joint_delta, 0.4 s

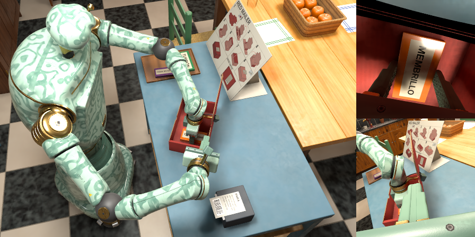R joints 62 40 -24 82 143 -92 -29, 598 -192 272, 15 95 -27, 99 -16 0, 0. L joints 93 1 -98 65 113 -94 84, 553 -22 27, 0 0 -100, -16 -99 0, 57. Torso joints 235. Base. Camera 558 -774 1213, -6 58 -82, 100 9 -1

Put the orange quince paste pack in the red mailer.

R500500500499501500500500 L492498498496490509496490 B500500500
